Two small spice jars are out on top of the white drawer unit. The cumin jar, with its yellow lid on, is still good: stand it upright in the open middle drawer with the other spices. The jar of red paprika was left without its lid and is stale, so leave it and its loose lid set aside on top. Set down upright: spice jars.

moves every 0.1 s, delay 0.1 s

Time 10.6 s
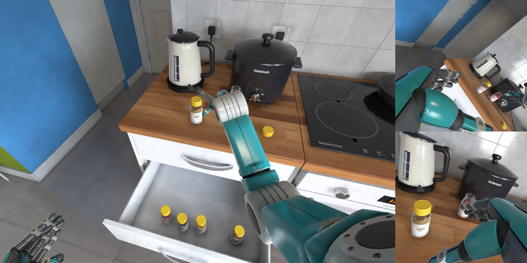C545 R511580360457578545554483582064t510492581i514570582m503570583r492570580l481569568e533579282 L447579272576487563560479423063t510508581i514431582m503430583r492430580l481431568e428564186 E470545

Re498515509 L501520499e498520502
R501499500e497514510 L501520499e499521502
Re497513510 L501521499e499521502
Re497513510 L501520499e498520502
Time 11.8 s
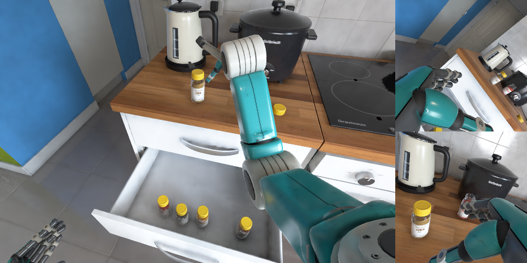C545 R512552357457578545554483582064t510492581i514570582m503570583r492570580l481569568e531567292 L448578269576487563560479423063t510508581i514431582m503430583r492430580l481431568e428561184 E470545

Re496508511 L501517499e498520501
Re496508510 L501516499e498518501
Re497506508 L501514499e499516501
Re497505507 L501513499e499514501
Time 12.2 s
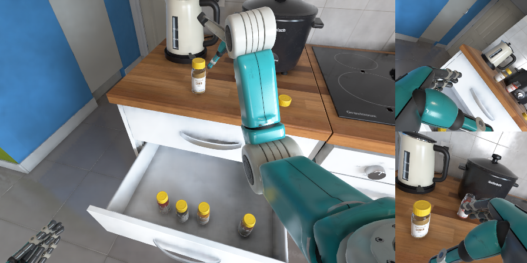C545 R513544357457578545554483582064t510492581i514570582m503570583r492570580l481569568e530563295 L449577269576487563560479423063t510508581i514431582m503430583r492430580l481431568e428561183 E470545

Re497505506 L501513498e499513502
Re497504505 L501512498e498511502
R501500499e498503505 L501510499e498510502
Re498503504 L501508499e499509502
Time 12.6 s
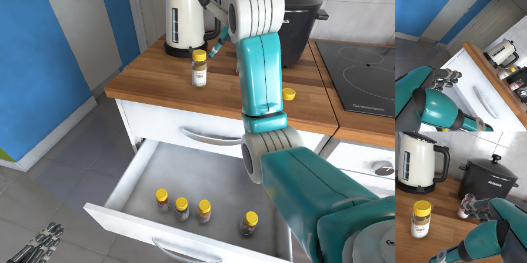C545 R513538356457578545554482582064t510492581i514570582m503570583r492570580l481569568e530558297 L449577268576487563560479423063t510508581i514431582m503430583r492430580l481431568e428560183 E470545

Re498503503 L501507499e499508502
R501501499 L501506499e499506502
R501501499 L500504499e499505502
L500502499e499503502
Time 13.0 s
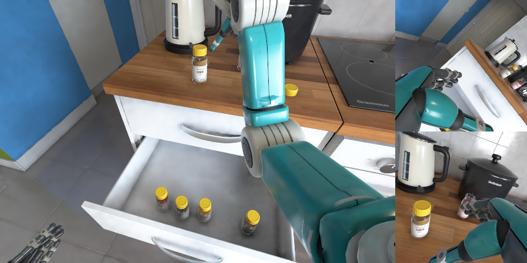C545 R513536355457578545554483582064t510492581i514570582m503570583r492570580l481569568e530557297 L450577267576487563560479423063t510508581i514431582m503430583r492430580l481431568e428560183 E470545

L501501499
hold
hold
R500500501
R496502513
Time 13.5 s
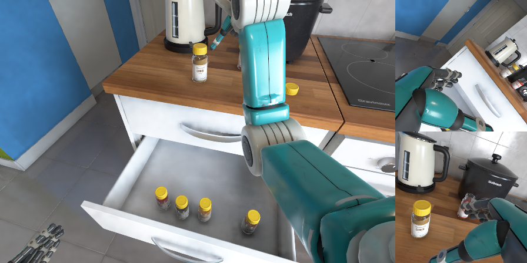C545 R513535356457578545554482582064t510492581i514570582m503570583r492570580l481569568e529556298 L450577267576487563560479423063t510508581i514431582m503430583r492430580l481431568e428560183 E470545

R491505527
R488507538500501500500
R488507542
R489506537
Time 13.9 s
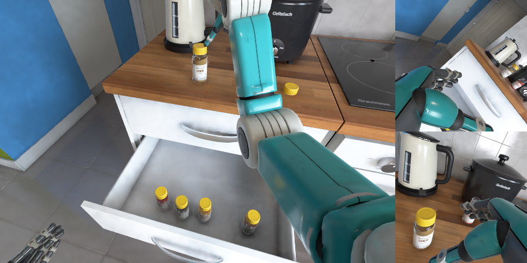C545 R509538369457578545555483582064t510492581i514570582m503570583r492570580l481569568e526548300 L450577267576487563560479423063t510508581i514431582m503430583r492430580l481431568e428560183 E470545

R491505529
R495503516
hold
hold
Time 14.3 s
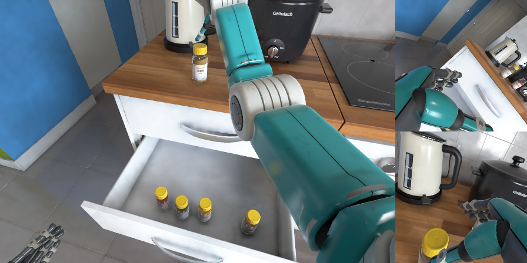C545 R506540379457578546555483582064t510492581i514570582m503570583r492570580l481569568e523539301 L450577267576487563560479423063t510508581i514431582m503430583r492430580l481431568e428560182 E470545

hold
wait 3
R501500497
hold
hold
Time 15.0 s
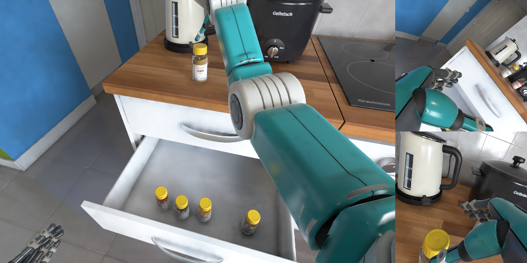C545 R506540379457578546555483582064t510492581i514570582m503570583r492570580l481569568e523540301 L450577267576487563560479423063t510508581i514431582m503430583r492430580l481431568e428560182 E470545

hold
R497509501
R494518503500499500500
R493522503
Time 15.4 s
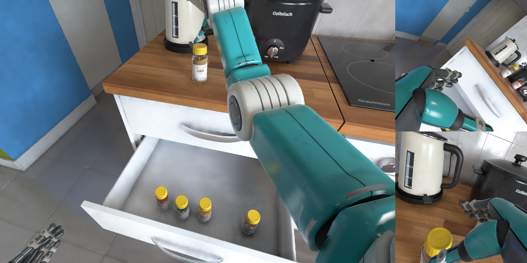C545 R504545381457578545555483582064t510492581i514570582m503570583r492570580l481569568e523540301 L450577267576487563560479423063t510508581i514431582m503430583r492430580l481431568e428560183 E470545

R494522502
R496517501
R499510499
R501504498
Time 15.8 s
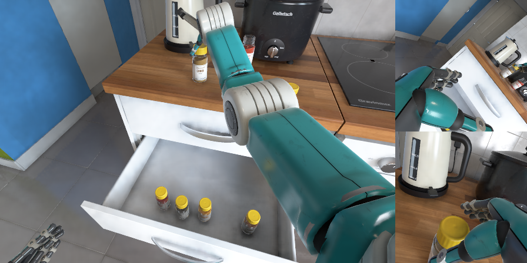C545 R502551382456578545554483582064t510492581i514570582m503570583r492570580l481569568e522542300 L450577267576487563560479423063t510508581i514431582m503430583r492430580l481431568e428560182 E470545

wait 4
R501499497
hold
hold
Rt500505501i500496501m500494500r500494500l500496502
R502499497t500512501i500488501m500488500r500488500l500491504
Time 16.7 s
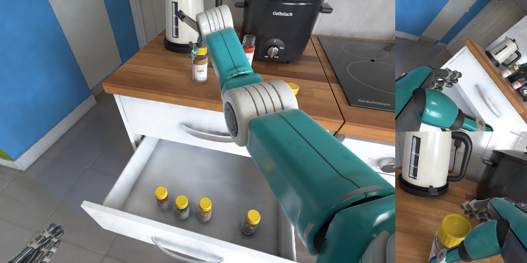C545 R502551382456578545555483582064t510492581i514569582m503570583r492570580l481569568e522542300 L450577267576487563560479423063t510508581i514431582m503430583r492430580l481431568e428560182 E470545

Rt500513500i500487500m500488500r500488500
Rt500511500i500490500m500488500r500488500l500493503
Rt500510500i500490500m500489500r500489500l500492501
Rt500505500i500497500m500497500r500493500l500491501
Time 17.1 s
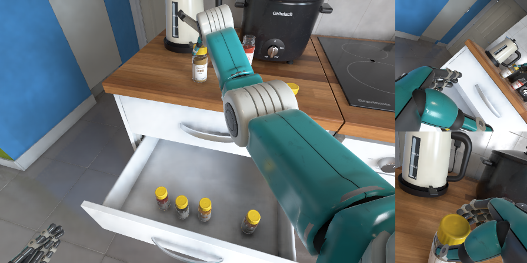C545 R502551382456578545555483582037t510507582i514555583m503554583r492554580l481558572e522542300 L450577267576487563560479423063t510508581i514431582m503430583r492430580l481431568e428560182 E470545

Rt500511498i500494499m500497499r500495500l500492500
Rt501520496i500491499m500496499
Rt501522495i500488498m500494499r500499500
Rt501515498i500490499r500499500l500499500
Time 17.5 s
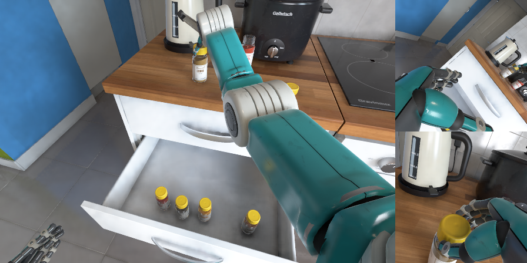C545 R502551382456578545555483582034t510510582i514554583m502554583r492549580l481550572e522542300 L450577267576487563560479423063t510508581i514431582m503430583r492430580l481431568e428560182 E470545

Rm500493499r500498500l500498500
hold
Rt500515497m500494499
R501498498
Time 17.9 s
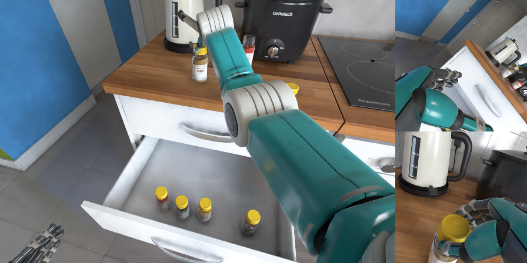C545 R502551382456578545554483582034t510509582i514553583m502553583r492548581l481548572e522542300 L450577267576487563560479423063t510508581i514431582m503430583r492430580l481431568e428560182 E470545

R501488497
R502477494i499491499m501495499r500498499
R504475483501499501500 L501499498
R506478472501497501500t502517497
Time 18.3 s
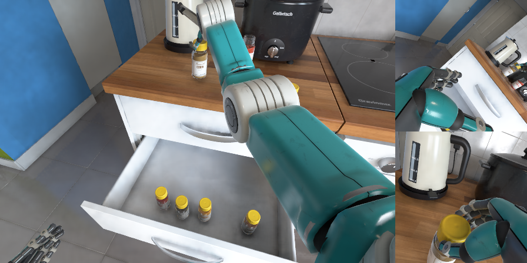C545 R502545380456578545554483582034t509509582i514553583m502553583r492548580l481548572e522542300 L450577267576487563560479423063t510508581i514431582m503430583r492430580l481431568e428560182 E470545

R508484463500495500500t502521495i499489498m500494498
R511492455500493500500t502523494i500488498m500493498
R512499448500492500500
R512501445500491500500t502522494i500488498
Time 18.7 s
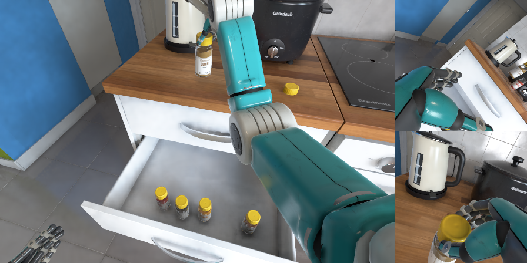C545 R506540364452577542548482586033t510510582i514553583m502553582r491548580l481548572e527557297 L450577267576487563560479423063t510508581i514431582m503430583r492430580l481431568e428560182 E470545

R512505447499491500500e516527487
R513512449499491500500
R514521453500491500500
R514531460500492500500
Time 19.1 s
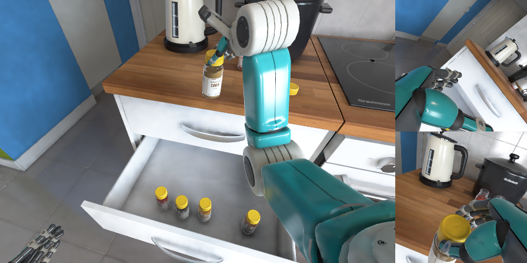C545 R511545339447577535535482592033t510510582i514553583m502553582r491548580l481548572e533569290 L450577267576487563560479423063t510508581i514431582m503430583r492430580l481431568e428560183 E470545

R514539468499492500500
R513546476499491500500
R512549481500491500500
R512551484500492500500
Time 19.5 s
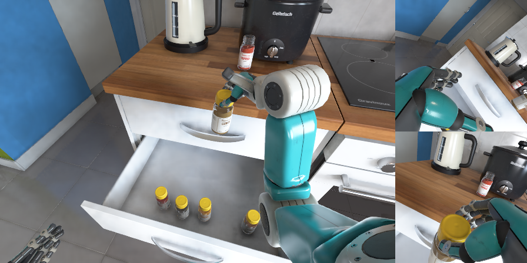C545 R516561329444577529524482595033t510510582i514553583m502553582r491548580l481548572e540583271 L450577267576487563560479423063t510508581i514431582m503430583r492430580l481431568e428560183 E470545

R511551485500492500500e520513451
R511551485500492500500e523506455
R512550486500492500500e526499460
R512550486500492500500e523494467
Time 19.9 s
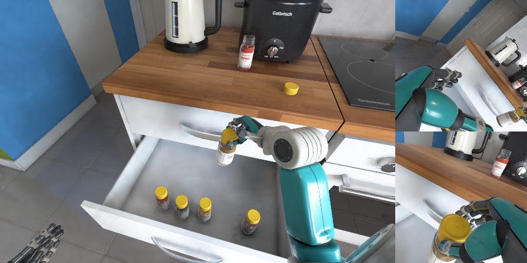C545 R520583323440577522512482598033t510510582i514553583m502553582r491548580l481548572e549586250 L449577267576487563560479423063t510508581i514431582m503430583r492430580l481431568e427560183 E470545

R512550485500491500500e517493474
R511550485500491500500e513494482
R510547487500492500500e512494490
R509541488500494500500
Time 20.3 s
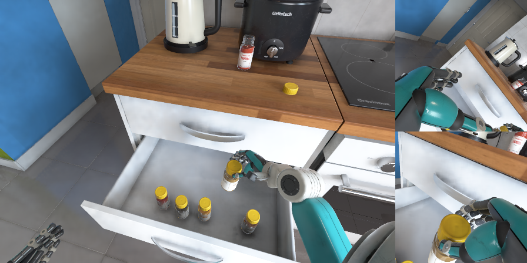C545 R525607317438577513498482598033t510510582i514553583m502553582r491548580l481548572e556584242 L449577268576487563560479423063t510508581i514431582m503430583r492430580l481431568e427560183 E470545

R507529491500496500500
R504514495
hold
hold
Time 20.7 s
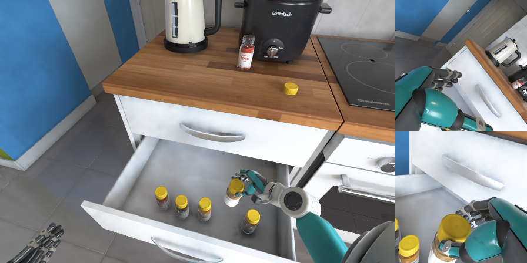C545 R527616314438577511495482598033t510510582i514553583m502553582r491548580l481548572e557583241 L449577268576487563560479423063t510508581i514431582m503430583r492430580l481431568e427560183 E470545

hold
R501499500
R501500500
R500511499499499498500
R499525499498499497500
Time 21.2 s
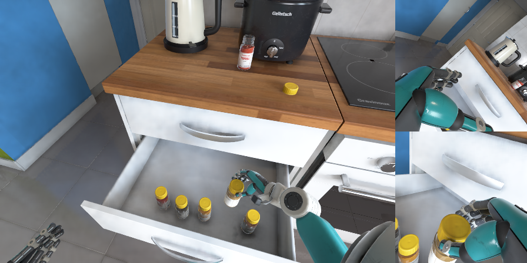C545 R526619314439579509494483598033t510510582i514553583m502553582r491548580l481548572e557583242 L449577268576487563560479423063t510508581i514431582m503430583r492430580l481431568e427560183 E470545

R499535499498500497500
R499538499498500496500
R499537499
R500533499
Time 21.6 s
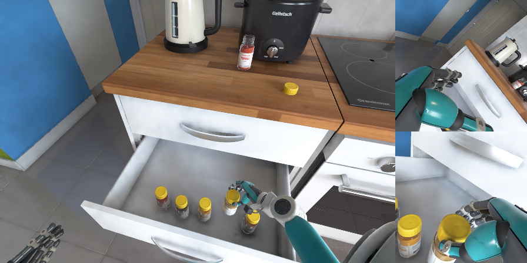C545 R526633314442581508493486599033t510510582i514553583m502553582r491548580l481548572e553585247 L449577268576487563560479423063t510508581i514431582m503430583r492430580l481431568e427560183 E470545

R501527499
R501522499
R500517499
R500512499
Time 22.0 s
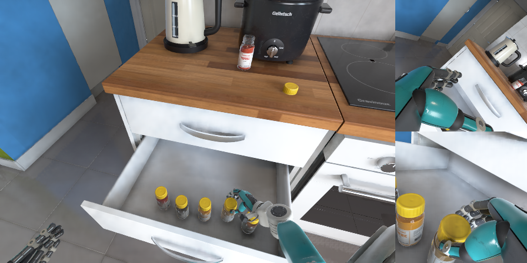C545 R526644314442581508494486599033t510510582i514553583m502553582r491548580l481548572e547587252 L449577268576487563560479423063t510508581i514431582m503430583r492430580l481431568e427560183 E470545

hold
R501501500
hold
hold
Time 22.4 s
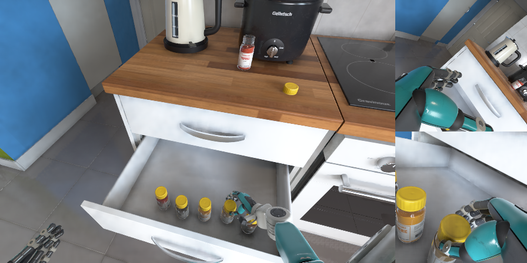C545 R526645314442581508494486599033t510510582i514553583m502553582r491548580l481548572e546587254 L449577268576487563560479423063t510508581i514431582m503430583r492430580l481431568e427560183 E470545

hold
hold
R500499500
R500500501
R500500501
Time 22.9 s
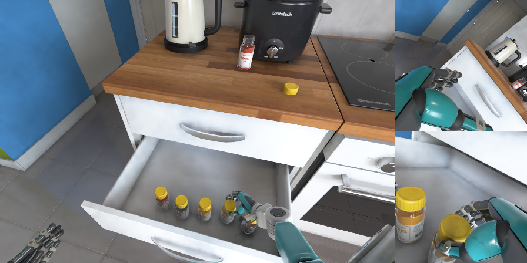C545 R526646314442581508494486599033t510510582i514553583m502553582r491548580l481548572e545587254 L449577268576487563560479423063t510508581i514431582m503430583r492430580l481431568e427560183 E470545

hold
hold
Rt501512498i499493499m501496499r500499500
R500498499t500501500i500499500m500499500r500499500
Rt500498500i500502500m500502500r500502500l500502500
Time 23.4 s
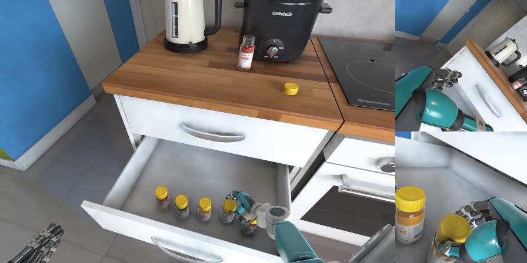C545 R526645314442581508494486599035t510509582i514553583m503553582r491548580l481548572e545587254 L449577268576487563560479423063t510508581i514431582m503430583r492430580l481431568e427560183 E470545

Rt500497500i500504500m500504500r500504500l500505500
R501498500t500491500i500509500m500510500r500513500l500510500
R501497500t500487500i500513500m500513500r500516500l500515497
R501491500t500490500i500508500m500509500
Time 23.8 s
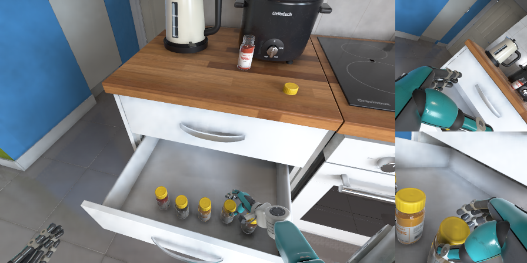C545 R526644315442581508494486599057t510498582i514565583m502564583r491562580l481561571e546587254 L449577268576487563560479423063t510508581i514431582m503430583r492430580l481431568e427560183 E470545

R501483499r500507500l500507497
R501472497i500499500l500504498
R500463495t500501500
R498457493
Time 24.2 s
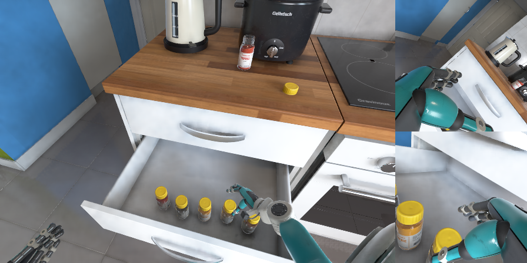C545 R526634314443581508493486599059t510495582i514563584m503566583r491566580l482564570e554585247 L449577268576487563560479423063t510508581i514431582m503430583r492430580l481431568e427560183 E470545

R498455491e513493479
R498455490
R498457489
R498462490
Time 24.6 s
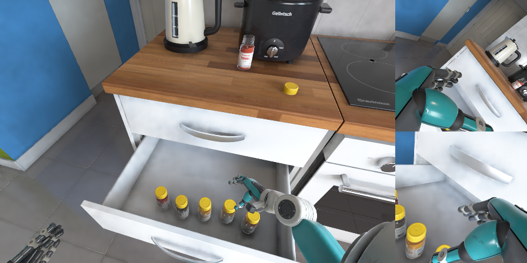C545 R525615309442581508493486599059t510496582i514563584m503566583r491566580l482564570e558582238 L449577268576487563560479423063t510508581i514431582m503430583r492430580l481431568e427560183 E470545

R498470492
R499483495
hold
hold
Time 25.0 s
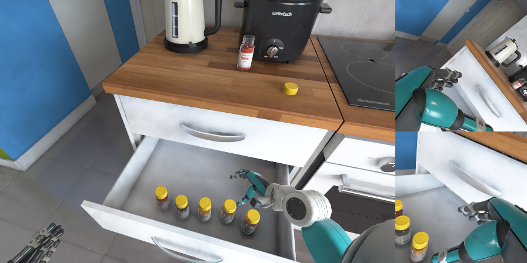C545 R524607307442581508493486599059t510496582i514563584m503566583r491566580l482564570e559581235 L449577268576487563560479423063t510508581i514431582m503430583r492430580l481431568e427560183 E470545

hold
hold
hold
hold
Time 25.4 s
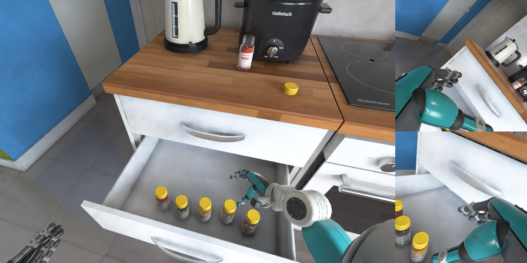C545 R524607307442581508493486599059t510496582i514563584m503566583r491566580l482564570e559581235 L449577268576487563560479423063t510508581i514431582m503430583r492430580l481431568e427560183 E470545

hold
hold
hold
hold
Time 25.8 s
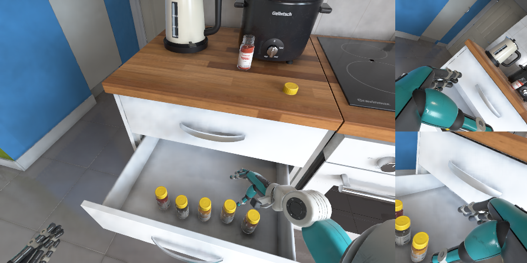C545 R524607307442581508493486599059t510496582i514563584m503566583r491566580l482564570e559581235 L449577268576487563560479423063t510508581i514431582m503430583r492430580l481431568e427560183 E470545

done
